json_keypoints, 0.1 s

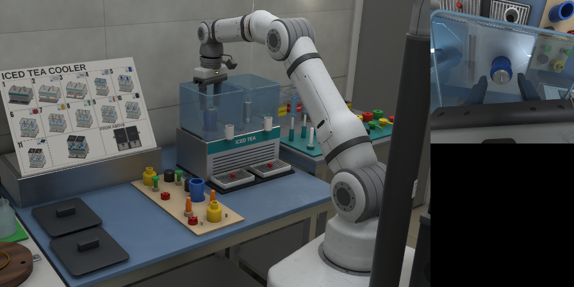R 696 -175 227, 1 0 -100, -7 100 0, 55. Camera -405 960 691, 64 -68 -35, -72 -69 2
{"arm": {"points": [695.1, -175.1, 346.8, 698.9, -212.0, 226.7, 693.4, -137.6, 226.9]}}

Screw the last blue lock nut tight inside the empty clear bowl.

{"arm": {"points": [694.7, -173.3, 403.4, 698.7, -209.7, 283.2, 692.2, -135.4, 283.6]}}
